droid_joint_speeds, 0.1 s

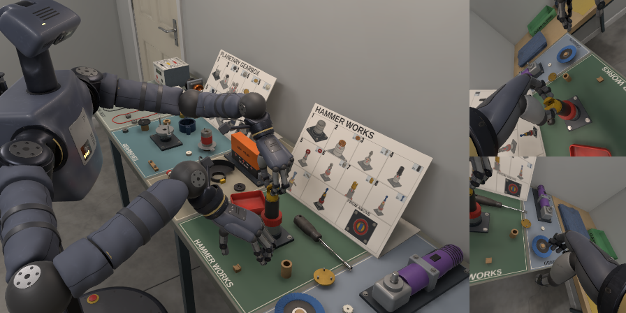R joints 72 68 -64 117 59 -78 53, 530 -309 184, 0 0 -100, 100 -9 0, 68, tips 15 5 124, 21 88 125, 4 89 125, -12 88 122, -27 87 110. L joints 73 10 -61 75 67 -72 -3, 612 -68 175, 2 -1 -100, -52 85 -2, 23, tips 15 -27 124, 24 -64 125, 6 -67 125, -10 -43 56, -22 -42 51. Torso joints 675. Base. Camera 508 -972 836, 1 85 -53, 100 -2 -2

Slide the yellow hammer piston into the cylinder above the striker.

[0.00, 0.00, 0.00, -0.01, 0.00, 0.00, 0.00, 0.29, 0.000, 0.000, 0.000, 0.000, 0.000, 0.000, 0.000, 0.000, 0.000, 0.000, 0.000, 0.000, 0.000, 0.000, 0.000, -0.06, -0.01, -0.02, -0.03, -0.03, 0.06, -0.03, 0.91, 0.000, 0.000, 0.000, 0.000, 0.000, 0.000, 0.000, 0.000, 0.000, 0.000, 0.000, 0.000, 0.000, 0.000, 0.000, 0.000, 0.000, 0.000, 0.00]
